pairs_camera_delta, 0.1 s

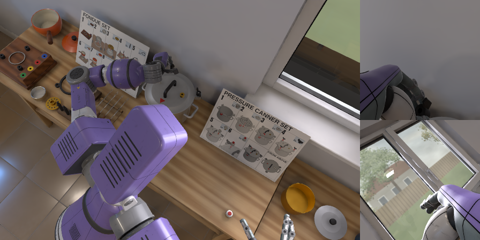R 236 280 793, -5 -86 50, 97 -16 -17, 96, tips 15 -12 123, 21 106 124, 4 106 125, -13 107 122. L -45 -233 1281, 28 24 93, 11 95 -28, 14, tips 15 -32 124, 24 -61 124, 6 -61 125, -10 -43 55. Base. Camera 1335, 5 -44 -90

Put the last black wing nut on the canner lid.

R: position x=+0 y=+0 z=+0 | L: position x=-38 y=-30 z=+44 rotation rx=-7.1 ry=-14.8 rz=-7.4 grip=-13 thumb thumb_x=+1 thumb_y=-14 thumb_z=-4 index index_x=-1 index_y=+7 index_z=-2 middle middle_x=+0 middle_y=+7 middle_z=-3 ring ring_x=+0 ring_y=+0 ring_z=+0 | base forward=+0 left=+0 turn_left=+0.0
